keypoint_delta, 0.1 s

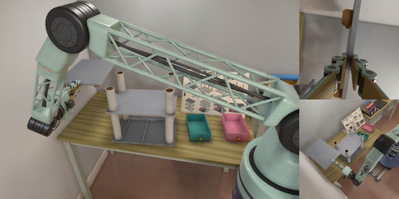R -424 520 1000, 12 1 99, 0 -100 1, 10. Base. Camera 876, -3 54 84, 100 5 0

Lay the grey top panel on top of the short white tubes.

R547462506481485503481506502 B500500500
